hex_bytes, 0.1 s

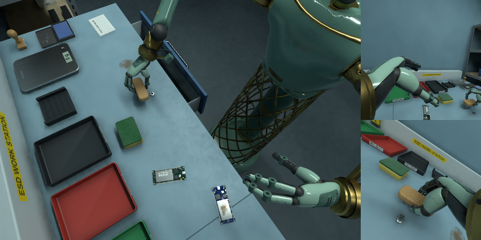R -130 594 409, 5 95 -29, -90 -8 -42, 31, tips 13 17 104, 18 60 105, 3 60 105. L 167 365 79, -65 43 62, 76 40 52, 81, tips 13 10 103, 18 -89 104, 3 -89 105. Camera 645, 2 90 43, 100 -2 0

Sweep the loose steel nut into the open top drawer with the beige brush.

7CC8188368028107B3CC0800800800800800800800800800800800800800800800000800800800800800800800800800
